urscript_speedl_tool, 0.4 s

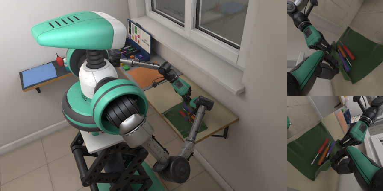R 212 881 862, 38 90 19, -46 0 89, 0, tips 16 44 123, 24 56 125, 7 54 124, -10 43 57, -22 42 52. L 152 880 978, 38 90 20, -46 0 89, 0, tips 16 -42 123, 24 -55 125, 6 -54 124, -10 -43 57, -22 -42 51. Base. Camera 956, -7 65 76, 99 10 0

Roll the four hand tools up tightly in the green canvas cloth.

speedl(in_tool([-0.112, 0.002, 0.083, 0.00, 0.36, 0.00]), a=5) # right
rq_move(255) # right
set_thumb([0.001, 0.015, -0.005]) # right
set_index([-0.001, -0.009, -0.002]) # right
set_middle([-0.002, -0.008, -0.003]) # right
set_ring([0.001, 0.002, 0.000]) # right
set_little([0.000, 0.000, 0.000]) # right
speedl(in_tool([-0.111, -0.002, 0.083, 0.01, 0.38, 0.00]), a=5) # left
rq_move(255) # left
set_thumb([0.001, -0.016, -0.006]) # left
set_index([-0.001, 0.008, -0.003]) # left
set_middle([0.001, 0.008, -0.004]) # left
set_ring([0.000, 0.000, -0.003]) # left
set_little([0.000, 0.000, 0.000]) # left
set_base([0.000, 0.000, 0.000])
